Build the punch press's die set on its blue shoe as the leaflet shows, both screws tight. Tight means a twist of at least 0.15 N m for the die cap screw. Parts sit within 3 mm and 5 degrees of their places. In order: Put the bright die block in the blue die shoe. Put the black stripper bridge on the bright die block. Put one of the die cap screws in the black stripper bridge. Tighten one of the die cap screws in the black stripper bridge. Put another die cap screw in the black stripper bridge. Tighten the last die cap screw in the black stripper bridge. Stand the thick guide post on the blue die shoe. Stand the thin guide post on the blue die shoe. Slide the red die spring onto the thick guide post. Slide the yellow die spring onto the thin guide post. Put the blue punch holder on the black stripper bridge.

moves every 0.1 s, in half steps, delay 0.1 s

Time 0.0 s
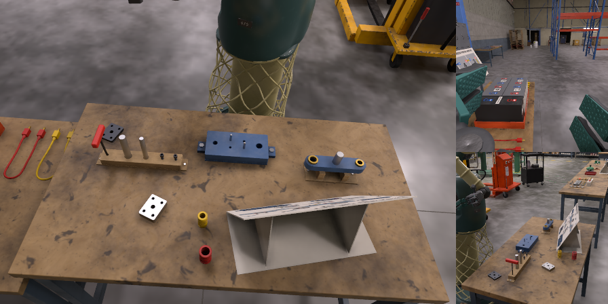C552 R411605481400507500502530596112e440513558

hold
B500500504
B500500515
B500500529
R505500496 B500500543
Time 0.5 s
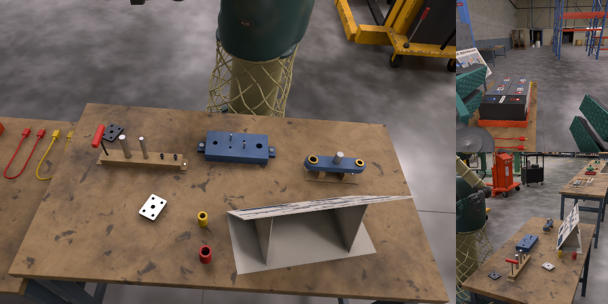C552 R416605475400507495498530595112e441513553

B500500554
B500500563
R501498498 B500500570
B500500572
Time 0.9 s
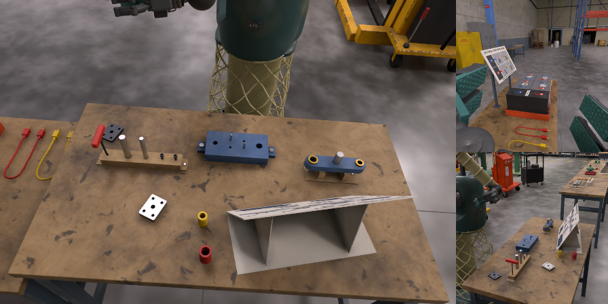C552 R439605452403507477480530593112e449513534

R503500499 B500500571
B500500567
B500500560
B500500550
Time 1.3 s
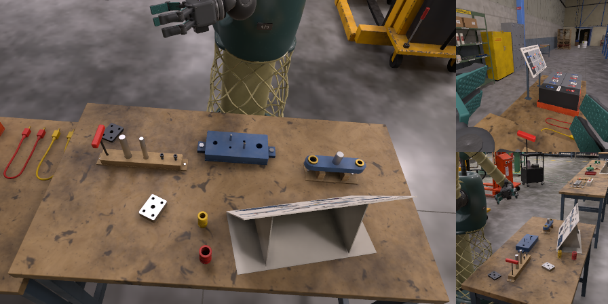C552 R468605433410507458462529588112e461513515

B500500538
B500500524
R496500502 B500500510
hold
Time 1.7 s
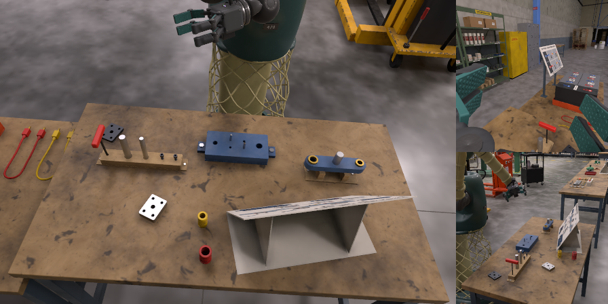C552 R480605427413507451455529584112e467513509

hold
hold
hold
hold
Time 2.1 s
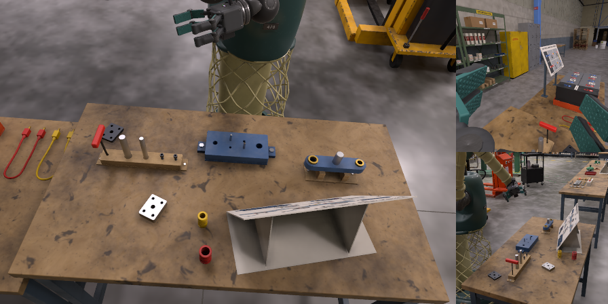C552 R480605428413507451455530584112e467513509

hold
R500504500501500498500
R498510499505502496500
R497516501509504494500
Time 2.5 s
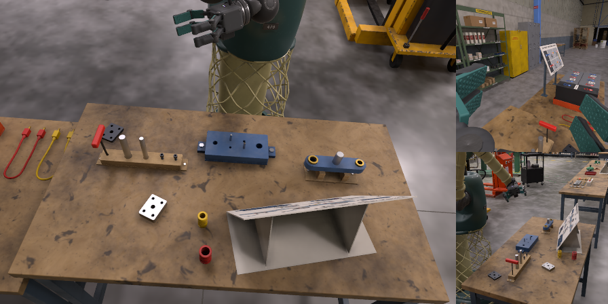C552 R480606428413509451456529585112e466513508

R496522499510504492500
R496528499512504489500
R498532499514504486500
R499536502517504485500
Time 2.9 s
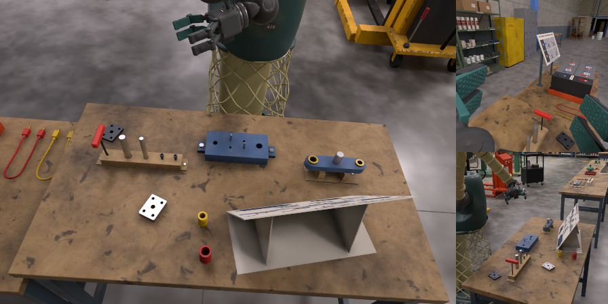C552 R479613428413521456461524589112e462515506

R499542502519504482500
R501546503522506478500
R502550504523506477500
R506554506527506474500
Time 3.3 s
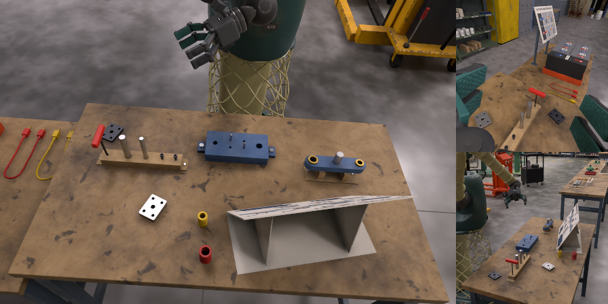C552 R479623428416540464467515593112e455519502

R509556508527506470500
R513558509527506467500
R518560512528506466500e454530482
R524560514530506462500e453532483
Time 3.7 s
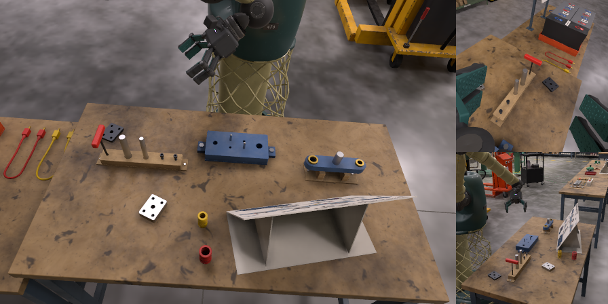C552 R482636430427565479474502597112e445526498

R533556515530504458500e444538482
R539552514530504455500e440542482
R544548513528506451500e440546482
R550544512527506448500e438550485
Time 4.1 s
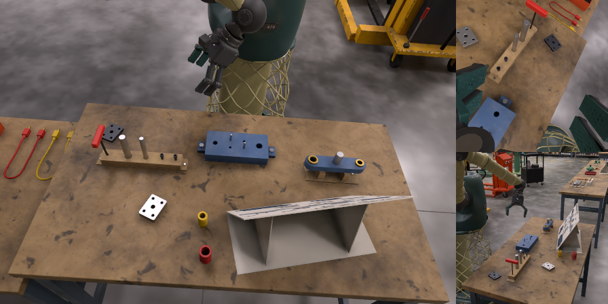C552 R490648433452588499476488596112e434534494

R557534509525506444500e435554486
R562524505523506443500e434556487
R563514499520508441500e433560489
R563506491518510437500e432566494
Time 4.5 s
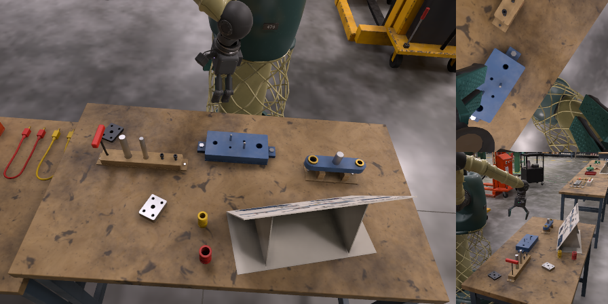C552 R503654434492598517475482595112e421546491

R563492482514512435500e433568496
R558480474513514434500e432572498
R551468462510518435500e431574502
R543458449507522435500e432578505
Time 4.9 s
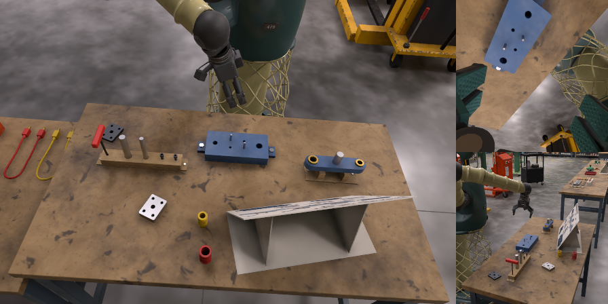C552 R516650428540589524477485596112e407560490

R532450437504526433500e433580511
R516442425501532433500e435580515
R502438410501538436500e440580515
R491438398504544440500e449578512
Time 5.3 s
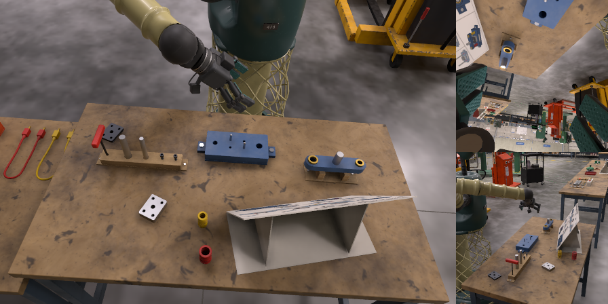C552 R520638412580559510494491599112e395576492

R480442389508552445500e459568511
R471448380513556451500e470558506
R466456377518560454500e478550500
R465472376527562460500e488540492
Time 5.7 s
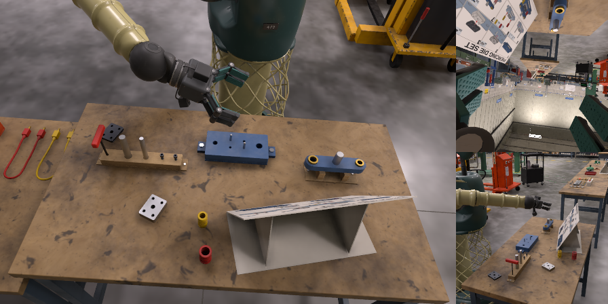C552 R514627386594526478529477593112e389588493

R465486376533562464500e497534483
R464500380539562466500e503530478
R463514389544560467500e507526476
R463524401545558468500e510524473
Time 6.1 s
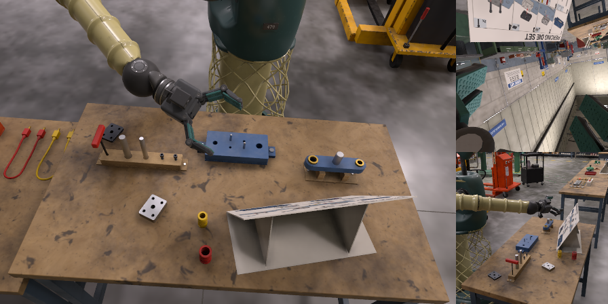C552 R505626359581516443554443561112e390593488

R464534414550556468500
R463540425551552469500
R463546440551550469500
R468552455553548470500e509530475
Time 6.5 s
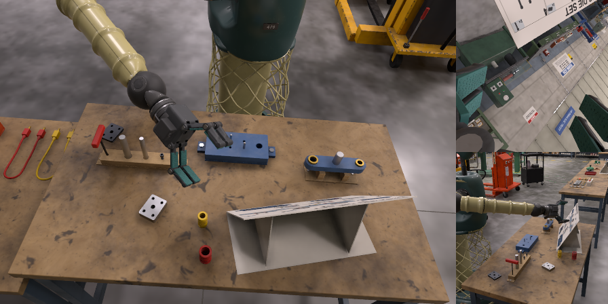C552 R496635343558526423552415511112e393596482

R471556468553546470500e508532477
R476560482554542473500e506532480
R481562492554538473500e509526479
R483562503553536475500e509520482
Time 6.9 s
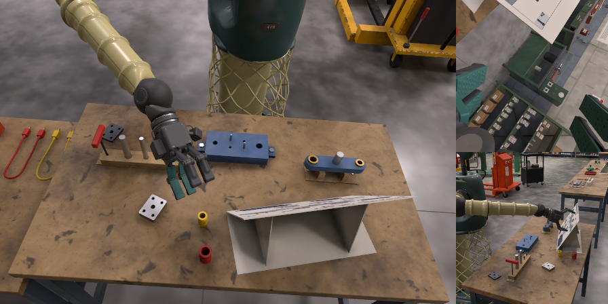C552 R490649338541547422527412461112e395602477

R484560513550534478500e507520486
R482556519548530479500e505518489
R478550522545528479500e499520494
R475546527544524481500e497520498
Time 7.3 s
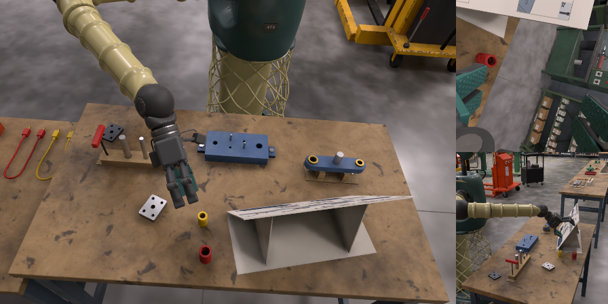C552 R486661341533568434500430428112e395607475

R473540530543522483500e494520501
R471532529538520482500e492518504
R467526528535518483500e490516508
R465522527533516483500e488518511
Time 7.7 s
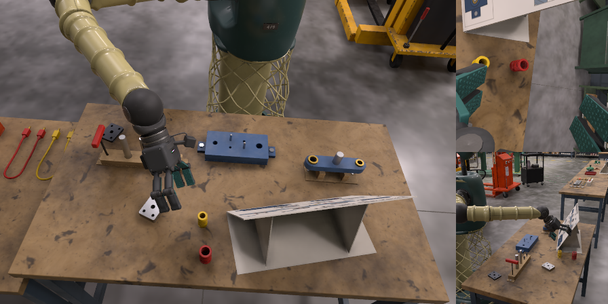C552 R479669348535580451478456413112e394611476

R465516527530514484500e487516513
R466514526526512486500e486514514
R466508523523510487500e486516514
R468506522520508487500e487518513
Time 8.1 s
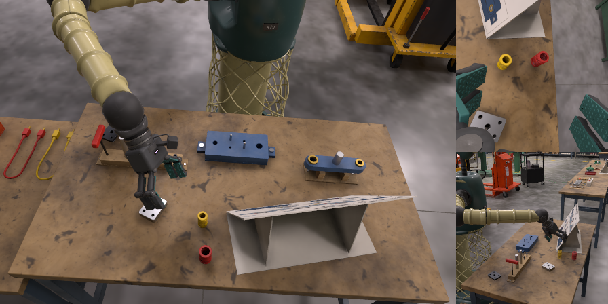C552 R471672354541584464465478409112e390615480

R472504520518508488500
R475502517515506488500
R477500516514504490500
R483500515513504492500
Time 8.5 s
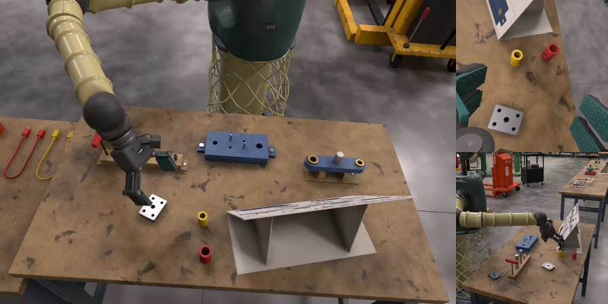C552 R465673358547584472459493409112e388617483

R486498510509504494500
R490498508506504494500
R493498507505502496500
hold
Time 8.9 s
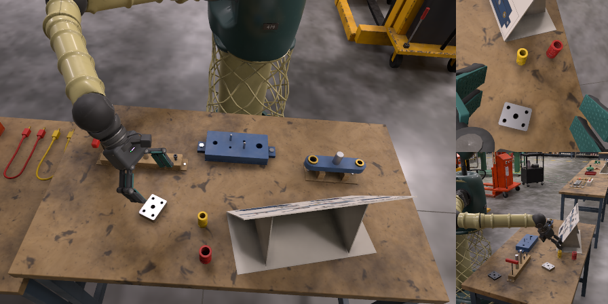C552 R462673360550583476457500410112e387618484

hold
R502500501
hold
hold
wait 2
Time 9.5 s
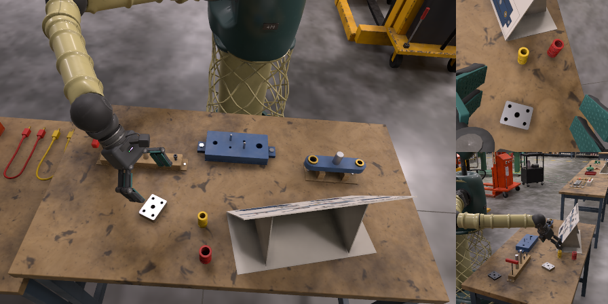C552 R462673360550583476457500410112e386618484

R503498502
R503496502
hold
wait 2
R503530499
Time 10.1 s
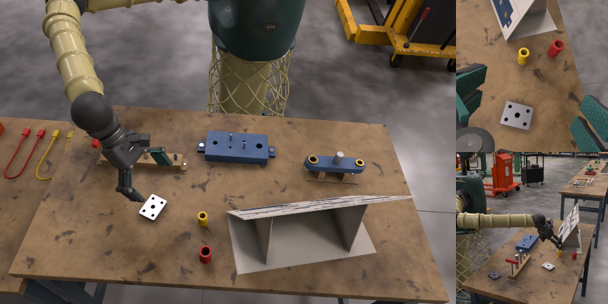C552 R462673360550583476457500410112e386618484

R503564499
R503588499
R502592501
R501578503
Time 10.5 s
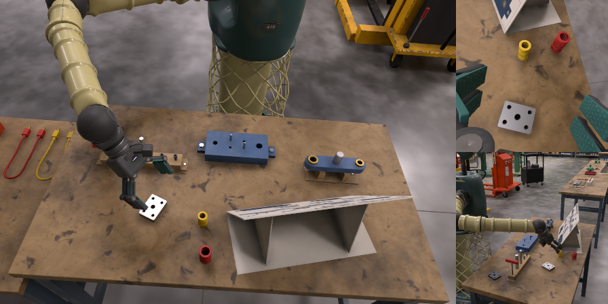C552 R462688360550583476457500410112e387623483

R502556501
R502526501
hold
R502498501
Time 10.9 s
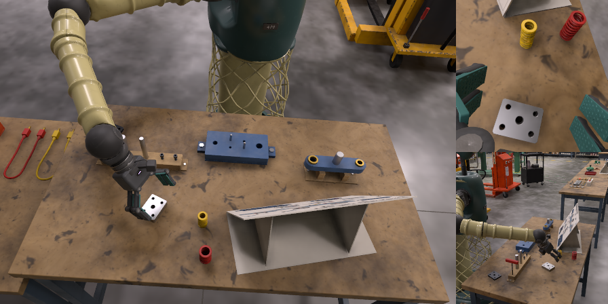C552 R462698360550583476457500410112e387625482

hold
R499500502500500500488
R490500508
R480504516
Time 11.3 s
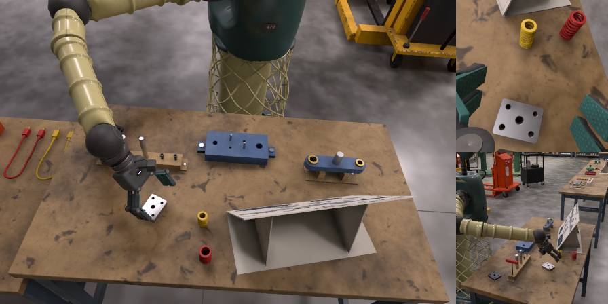C552 R462698360550583476457500410108e387625483

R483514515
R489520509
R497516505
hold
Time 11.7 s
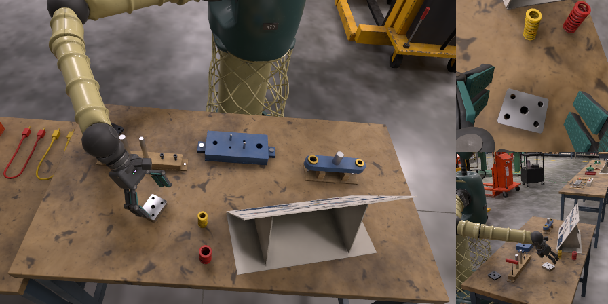C552 R458702363550583476457500410100e385626485

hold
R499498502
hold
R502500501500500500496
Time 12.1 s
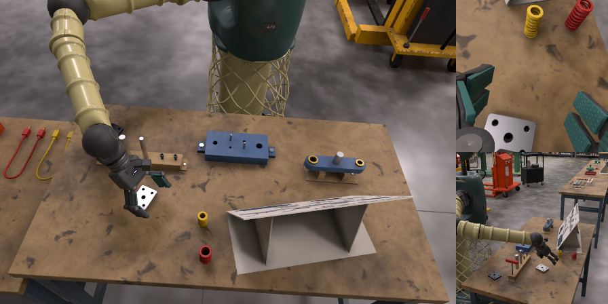C552 R458702363550583476457500410100e385626485

R492508509
R478520522
R472532527
R476538522500498500500
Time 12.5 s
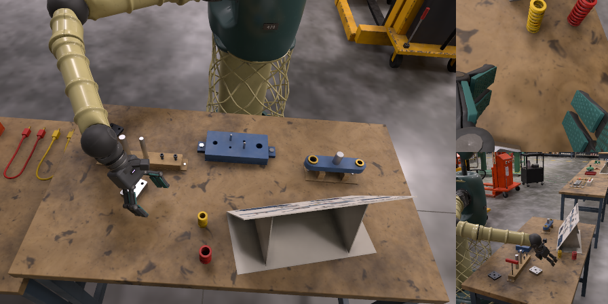C552 R455705366550583476457500410096e383628489

R487536513
R497532505
R501518503
R499504502
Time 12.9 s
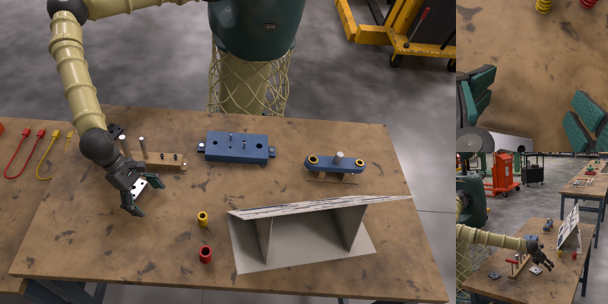C552 R452713369550583477458500409096e382630489

hold
hold
R503498499
hold
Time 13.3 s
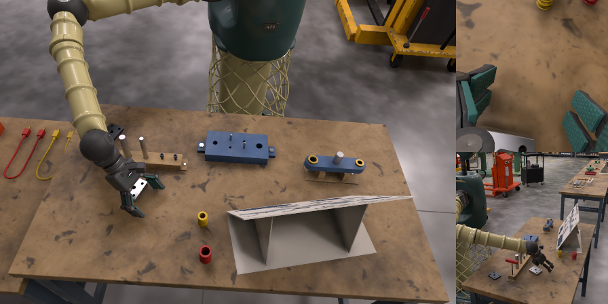C552 R452713369550583477458500409096e382630490

R498490503500500500504
R489466512
R476446525
R461442541501498503500
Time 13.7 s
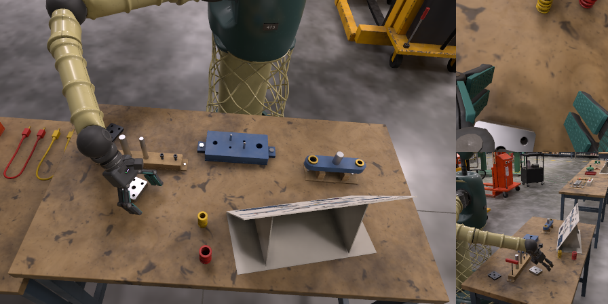C552 R449707371550583477458500409100e380628494

R453454546501496503500
R463480538
R477502523
R491506511
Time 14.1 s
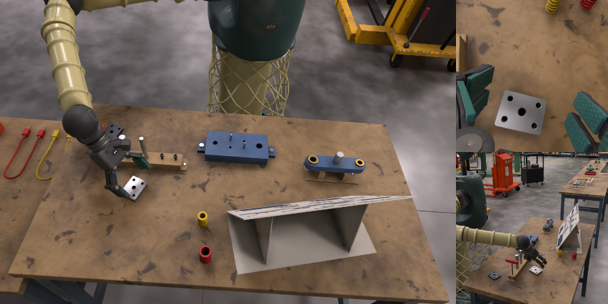C552 R441701379550584477459500409100e375628503

R497502505
hold
hold
R502526501500498500496
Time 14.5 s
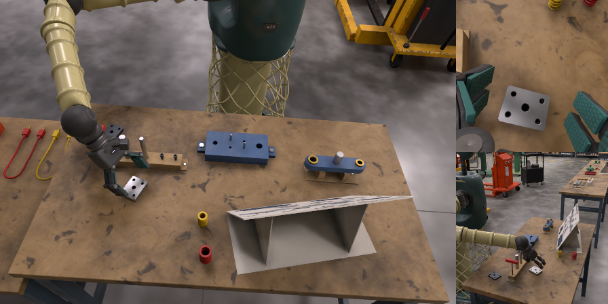C552 R440702380550584478459500409100e374628504

R502552501
R506552499500498500500
R504540501
R502522501
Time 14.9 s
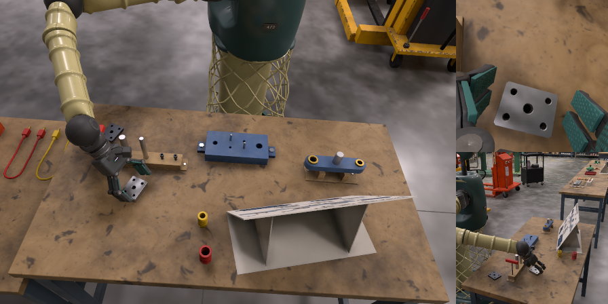C552 R441713380550584479461500408096e376630501

hold
hold
hold
R502498501500500500460
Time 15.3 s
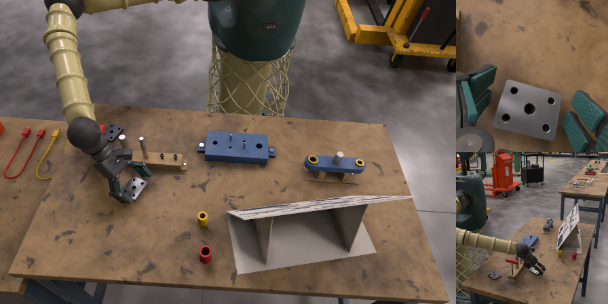C552 R441713380550584479461500408096e376630501

R502498501500500500460
R502498501500500500460
R502500501502500501460
R502500501502500501490
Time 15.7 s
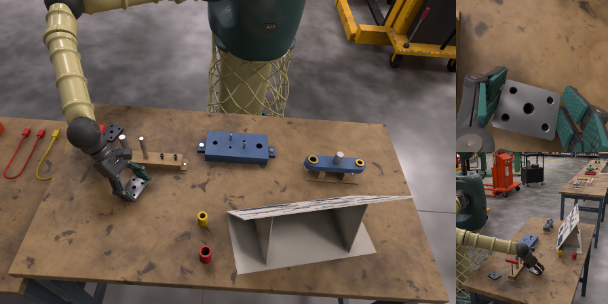C552 R441713380550584479461500408074e376630501

R502500501500500500490
R502500501500500500490
hold
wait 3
R508466503502502501500e493500510
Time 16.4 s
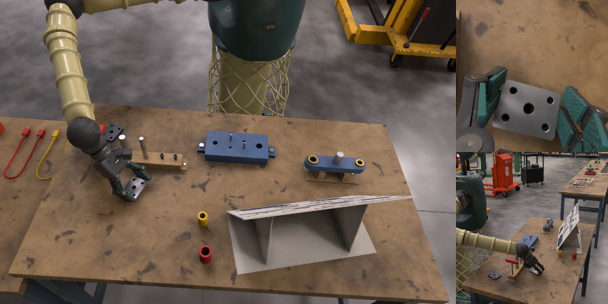C552 R441713380550584478461500408074e376630502

R518432509502506501500
R539408521499516502500
R563404535500526500500
R584414546500534500500
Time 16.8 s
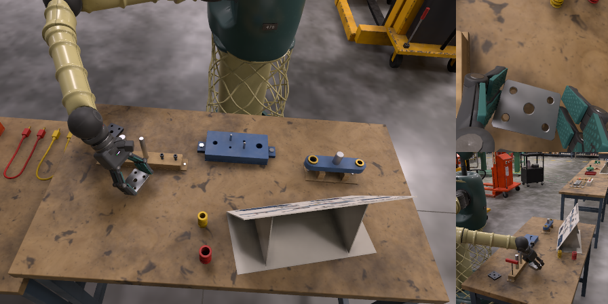C552 R446700383548584474452500412074e373627507

R597432550500538500500
R602450553501538498500
R603460554501540498500
R599470554501540498500
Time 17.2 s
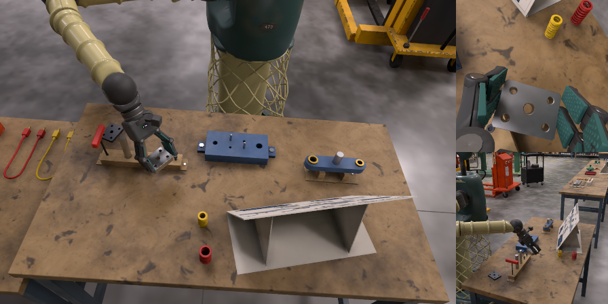C552 R466687393538584461429500430074e372624509

R596478554501540498500e511496476
R593484555501540498500
R593490555501542498500
R593494555501544498500
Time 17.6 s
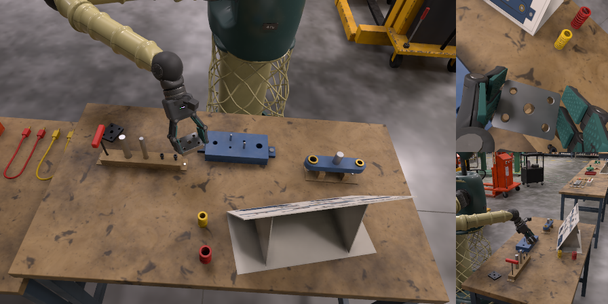C552 R488682405524584451410499456074e377621499

R597500557503544499500
R602504556503544499500e585476383
R602510556502542501500
R588520549500536500500
